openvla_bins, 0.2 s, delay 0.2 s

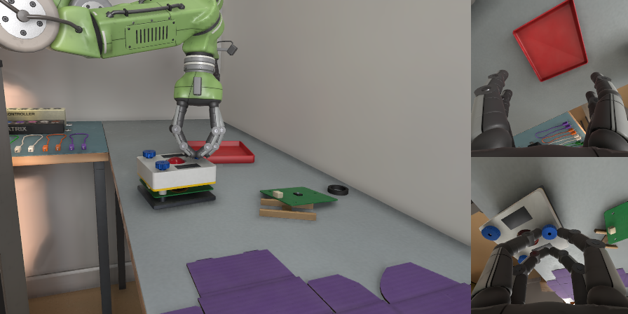R -75 -12 716, -3 100 5, 100 3 5, 22, tips 19 -18 146, 18 19 147, -18 6 147, -18 -7 147. L -90 -176 1030, -5 96 26, -24 24 -94, 126, tips 18 74 147, 18 -74 147, -18 -74 147, -18 74 147. Base. Camera 270, 4 -96 -26

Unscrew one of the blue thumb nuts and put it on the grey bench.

133 128 131 134 42 105 9 128 128 128 128 128 128 128 128 128 128 128 128 128 128 128 128 128 128 255 128 128 128 128 128 128 128 128 128 128 128 128 128 128 128
